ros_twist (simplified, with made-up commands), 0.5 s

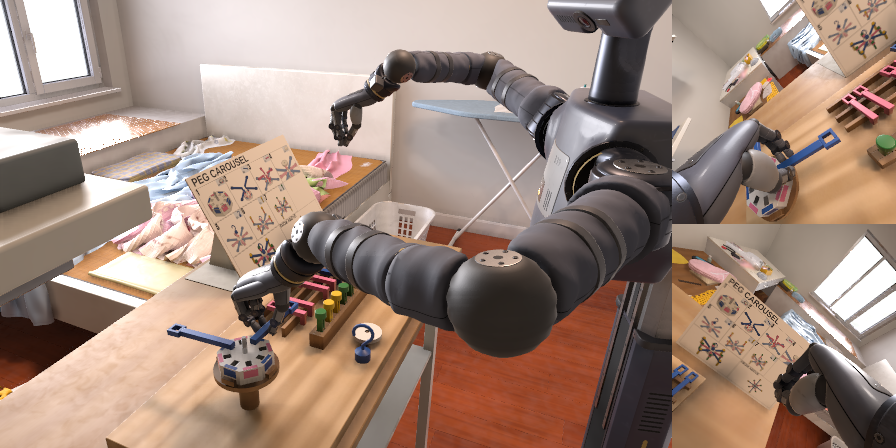R 546 -306 1147, 14 -2 -99, 98 -17 14, 0, tips 14 39 123, 21 48 125, 4 50 125, -12 51 122, -28 53 109. L 577 236 980, 3 -2 -100, -96 27 -3, 10, tips 15 -34 124, 24 -59 125, 7 -60 125, -10 -43 56, -22 -42 51. Base. Camera 328 914 1486, 17 -89 -41, -98 -19 0

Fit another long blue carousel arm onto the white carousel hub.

right_twist: {linear: {x: 0.000, y: 0.000, z: 0.000}, angular: {x: 0.00, y: 0.00, z: 0.00}}
right_gripper: {position: 0.000}
right_thumb: {thumb_x: 0.000, thumb_y: 0.000, thumb_z: 0.000}
right_index: {index_x: 0.000, index_y: 0.000, index_z: 0.000}
right_middle: {middle_x: 0.000, middle_y: 0.000, middle_z: 0.000}
right_ring: {ring_x: 0.000, ring_y: 0.000, ring_z: 0.000}
right_little: {little_x: 0.000, little_y: 0.000, little_z: 0.000}
left_twist: {linear: {x: 0.000, y: -0.003, z: 0.024}, angular: {x: 0.00, y: 0.00, z: -0.02}}
left_gripper: {position: 0.015}
left_thumb: {thumb_x: 0.000, thumb_y: 0.005, thumb_z: 0.000}
left_index: {index_x: 0.000, index_y: -0.003, index_z: 0.000}
left_middle: {middle_x: 0.000, middle_y: -0.003, middle_z: 0.000}
left_ring: {ring_x: 0.000, ring_y: 0.005, ring_z: 0.009}
left_little: {little_x: 0.001, little_y: 0.005, little_z: 0.007}
cmd_vel: {linear: {x: 0.000, y: 0.000}, angular: {z: 0.000}}
